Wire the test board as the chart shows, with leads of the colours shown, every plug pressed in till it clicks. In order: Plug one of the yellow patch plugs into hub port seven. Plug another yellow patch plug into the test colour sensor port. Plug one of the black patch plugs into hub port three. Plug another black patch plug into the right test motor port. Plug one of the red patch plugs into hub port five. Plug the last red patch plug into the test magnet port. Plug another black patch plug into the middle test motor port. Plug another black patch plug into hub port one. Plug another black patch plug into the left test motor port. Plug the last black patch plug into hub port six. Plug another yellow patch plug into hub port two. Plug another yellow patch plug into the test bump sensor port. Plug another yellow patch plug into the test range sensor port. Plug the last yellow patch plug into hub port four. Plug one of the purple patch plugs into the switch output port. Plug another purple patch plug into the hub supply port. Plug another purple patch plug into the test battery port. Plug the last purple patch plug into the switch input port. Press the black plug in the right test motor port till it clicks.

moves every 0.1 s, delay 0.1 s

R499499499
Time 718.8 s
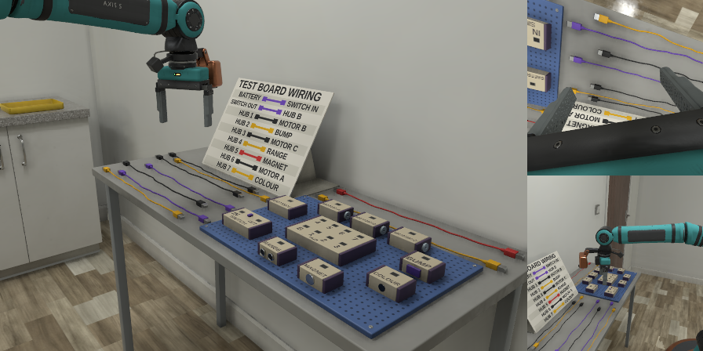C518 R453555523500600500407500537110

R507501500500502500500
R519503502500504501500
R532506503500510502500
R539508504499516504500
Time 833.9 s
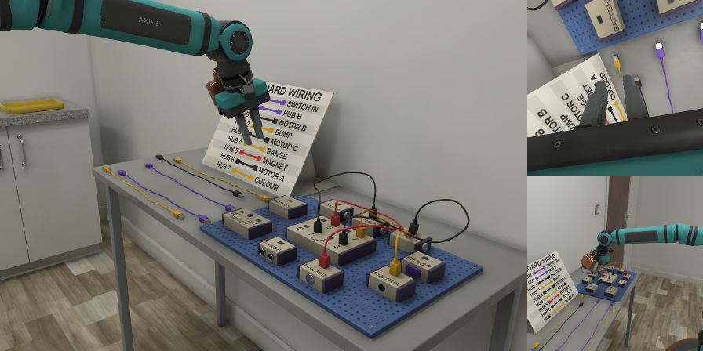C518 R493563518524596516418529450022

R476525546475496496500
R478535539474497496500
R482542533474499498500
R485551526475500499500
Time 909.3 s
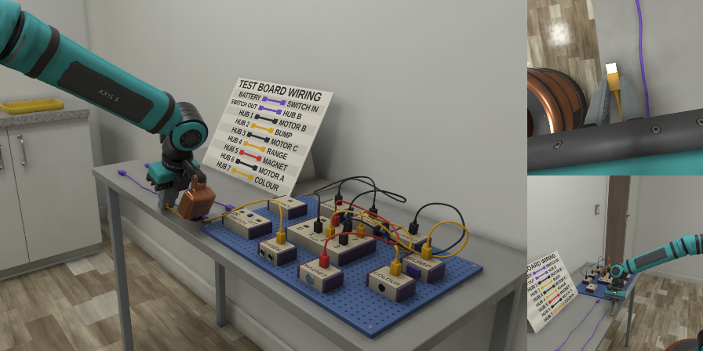C518 R440602514471591531573499569014

R517451497499482489500
R518456497500479487500
R519463497501478486500
R520467496501477486500
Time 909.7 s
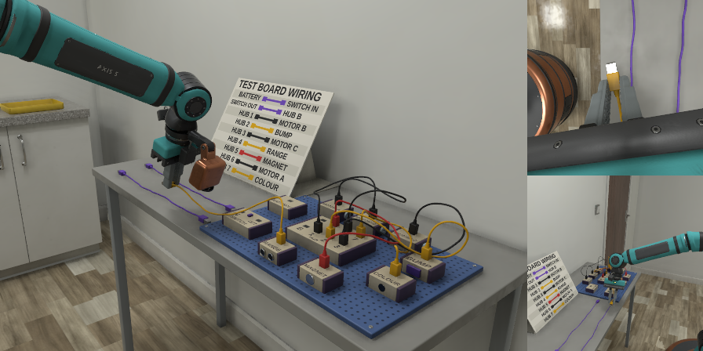C518 R446586513477594526558492581014

R523471494501478485500
R526474493502478485500
R528479491502478485500
R530483490503478485500
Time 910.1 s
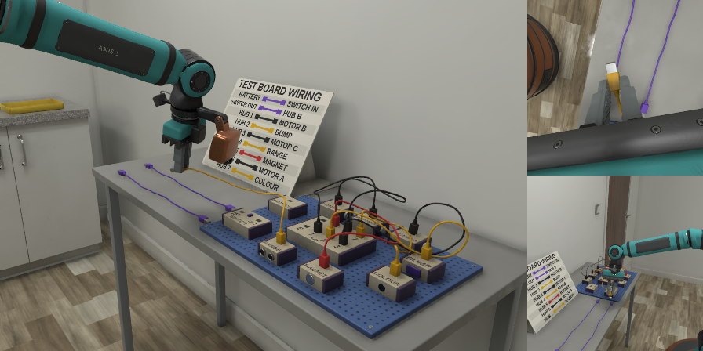C518 R452579512485596522537485591014

R532488489503478484500
R533491488504479484500
R534493487504479483500
R535494486505480483500
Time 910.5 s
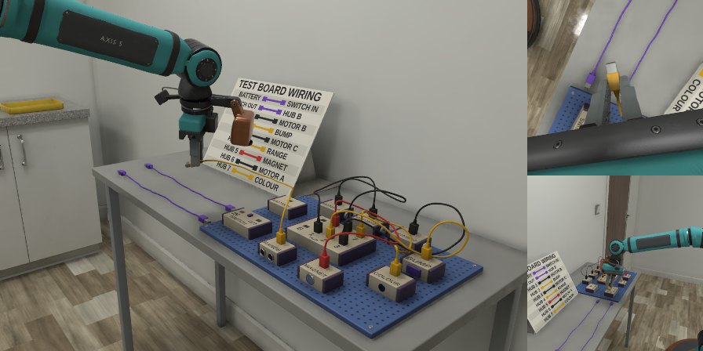C518 R462574508495597523511477597014

R536494484505480483500
R536495483506481482500
R537495482506482481500
R538495481507483481500
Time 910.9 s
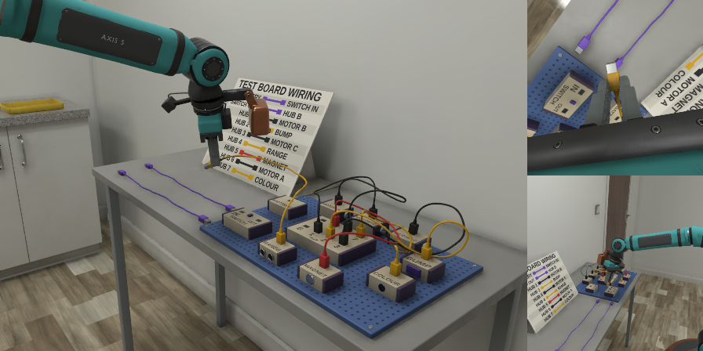C518 R474573504507596529485473595014

R541494480507484480500
R543495478507485479500
R544494477507487477500
R545495475507488476500
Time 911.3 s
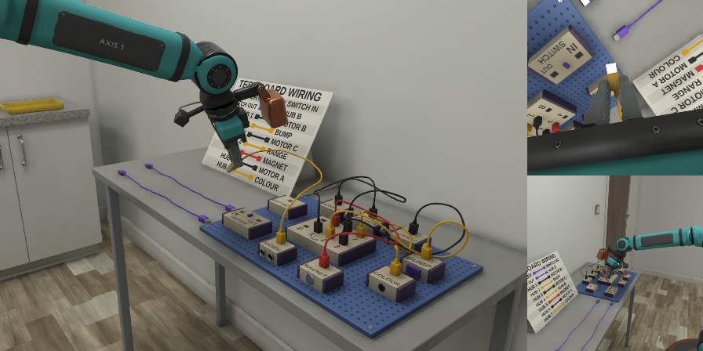C518 R486572498520590538462471588014

R547496473507491475500
R548498472507492475500
R550501472506495474500
R549505472505497474500
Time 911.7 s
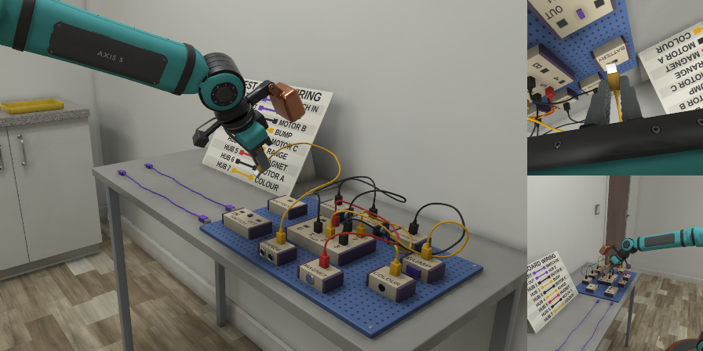C518 R501571490537580548445477580014

R547511474504499475500
R543515477503500476500
R542522483501501479500
R542531490500502483500
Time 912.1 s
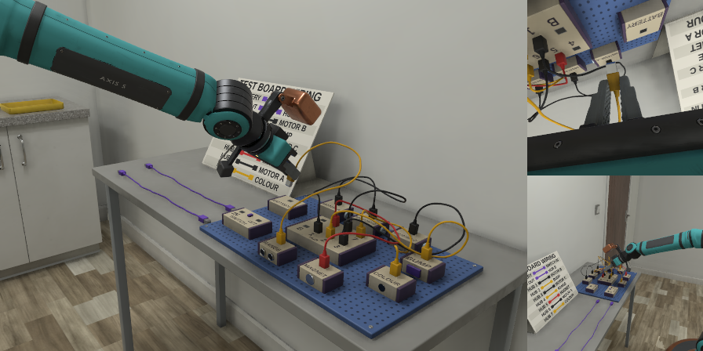C518 R516573482555565553437489577014

R540537496499502487500
R533538501
R522532503
R511519502
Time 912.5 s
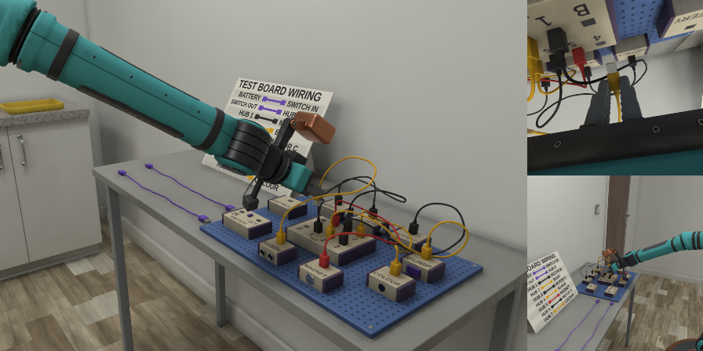C518 R529584480565555552438499578014

R504509501
hold
hold
hold
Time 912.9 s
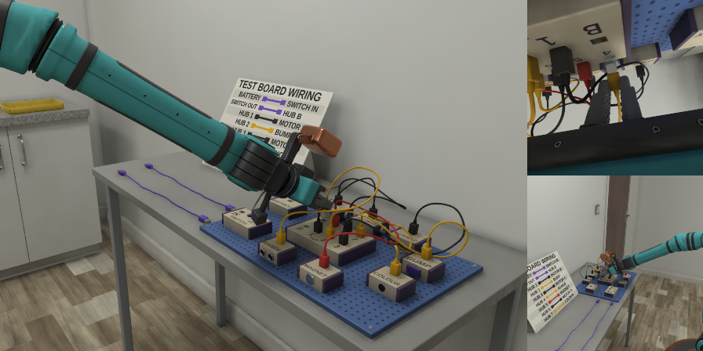C518 R532589481566555552438500578014

R499500500501500500506
R499502500
R498503500
R498503499
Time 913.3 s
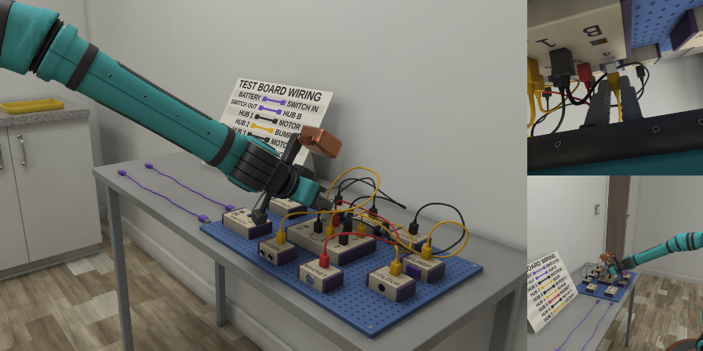C518 R532590481566554552438500578014

R498503499
R498503499
R496502497
R493502495500500500506
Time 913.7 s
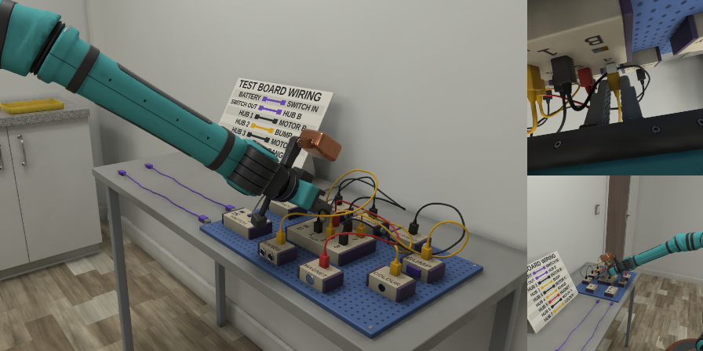C518 R532591481566554552438500578014

R494502496
hold
R498503499499500501506
R499504499
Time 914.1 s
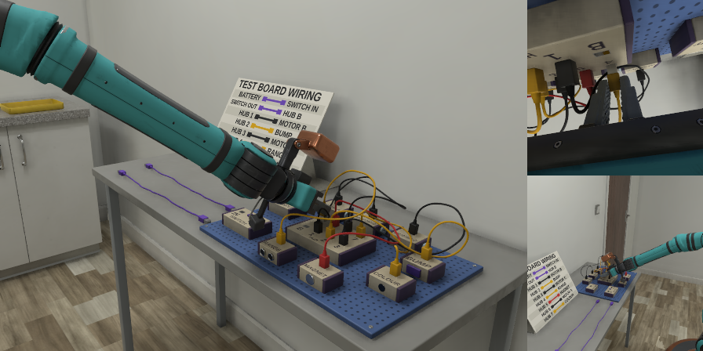C518 R531591480566553553438500578014

hold
hold
hold
R498504499499500500490
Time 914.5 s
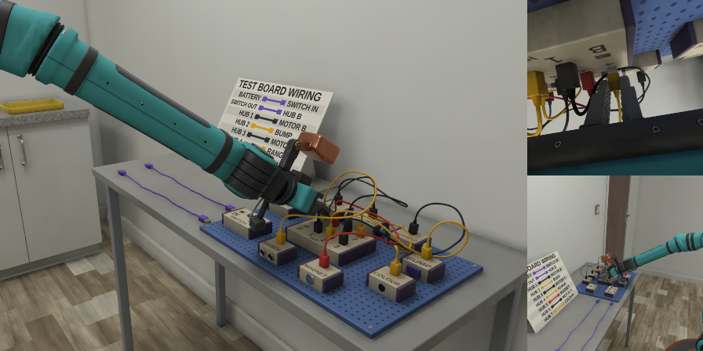C518 R531592480566554552438500578014

R498506500
R499509500
R499509500
R500509500500500501500
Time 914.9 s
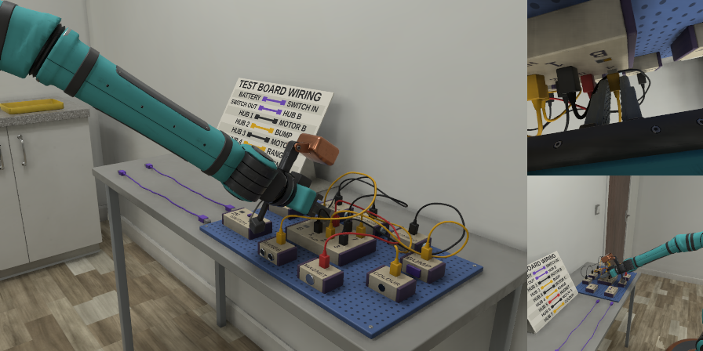C518 R531593480566554552438500578014

hold
R499503500
R499500500
hold
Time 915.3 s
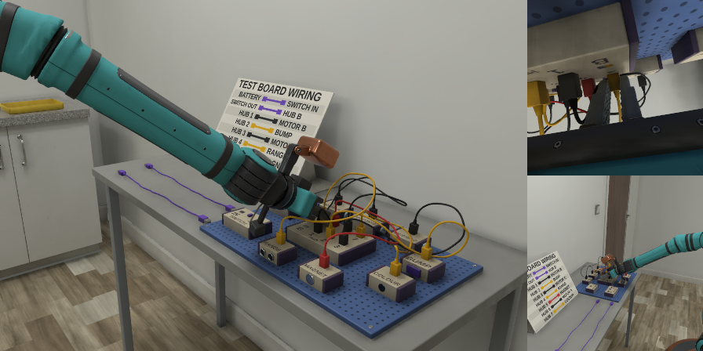C518 R531594480566554553438500578014

hold
hold
hold
R498499500500500500510
R498499500500500500508
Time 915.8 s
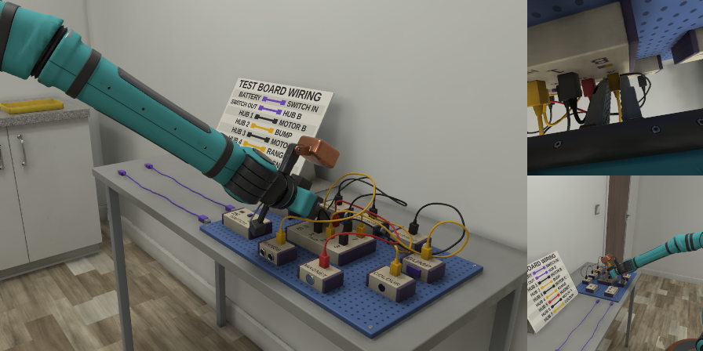C518 R531594480566554552438500578014

hold
R499499499
R496494497
R490485492
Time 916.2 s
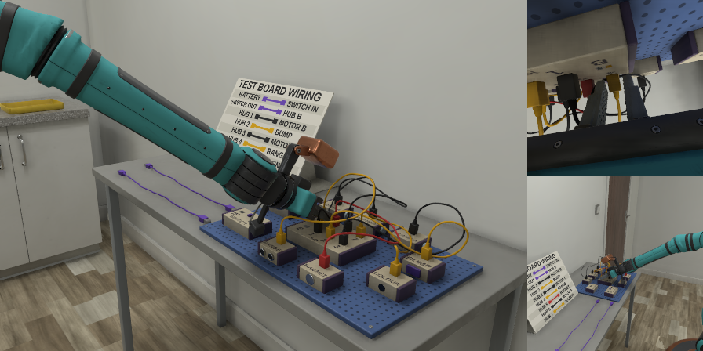C518 R531595480566554552438500578022

R486471489499499500500
R487457489497498500500
R490449492494496501500
R493449496490493501500
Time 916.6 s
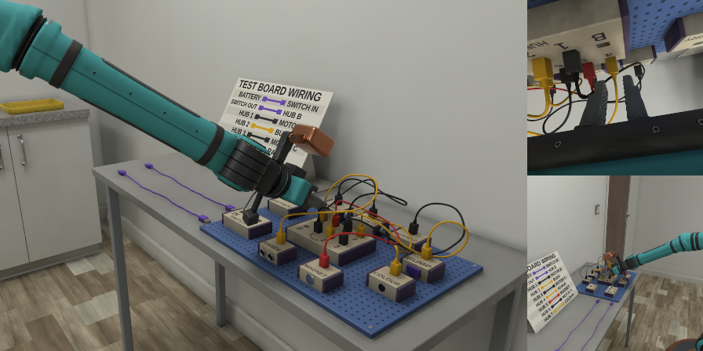C518 R528586477565555552437501577022

R494453497487490501500
R491458499483487502500
R487461500481485502500
R480467503480484502500
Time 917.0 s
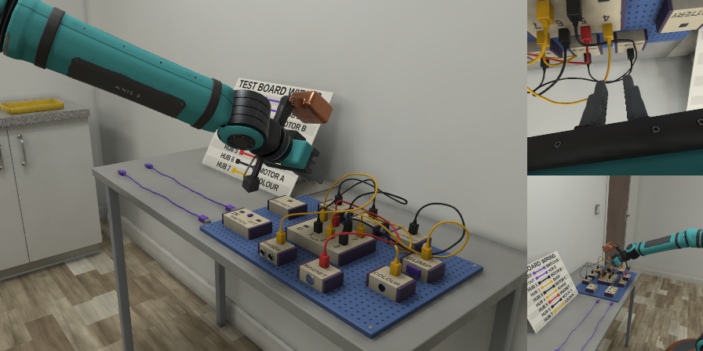C518 R526572477558563551429510569022

R473473506479484502500
R468480509479484502500
R464486511479484502500
R462492512480484502500
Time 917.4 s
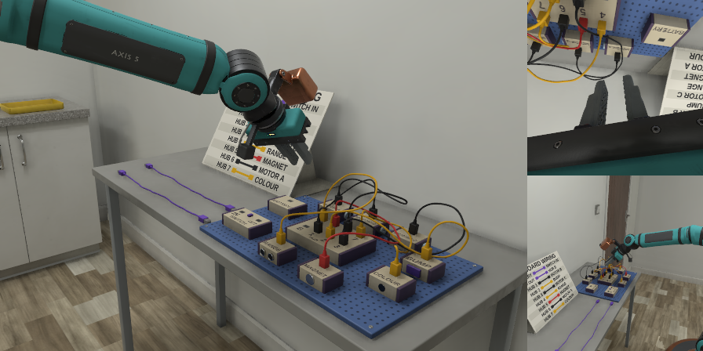C518 R518564479548575545418522552022

R461496513480484502500
R461498514480484502500
R461498514480484503500
R461498514480484503500
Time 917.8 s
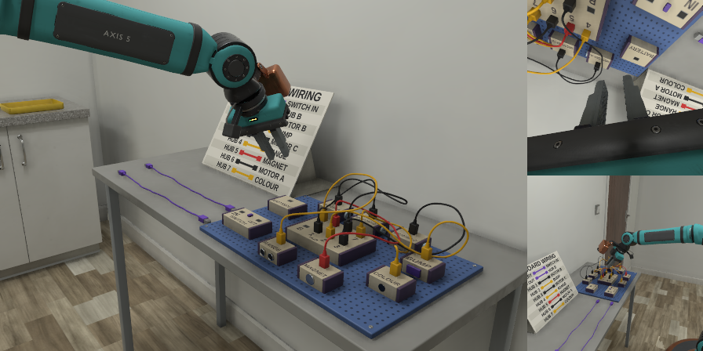C518 R506563484540585534410530531022

R461498513480484503500
R461499513480484502500
R461499513480484502500
R462501514480484502500
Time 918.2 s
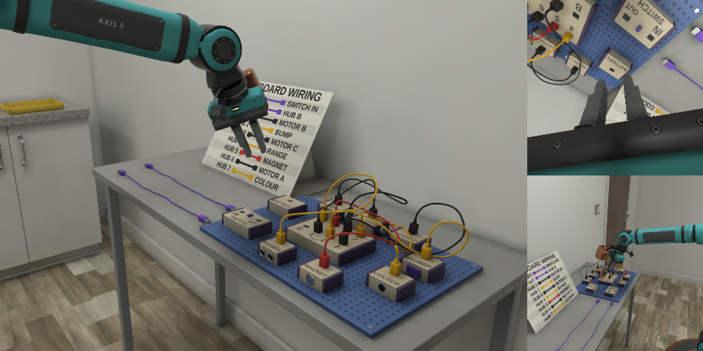C518 R494563488533592521406532508022

R462504514480484503500
R463508514479484503500
R464513513479484503500
R466517512480484503500
